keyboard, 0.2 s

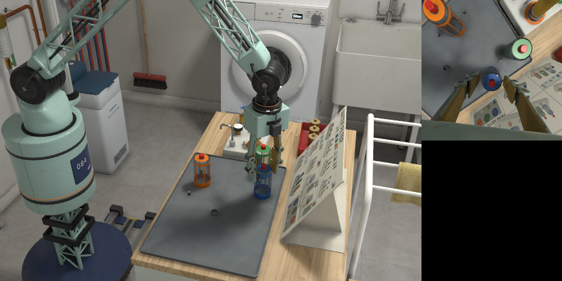R 160 927 1211, 1 100 0, 88 -1 47, 74. Base. Camera 1035, -1 55 83, 100 2 0

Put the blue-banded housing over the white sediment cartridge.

> x26
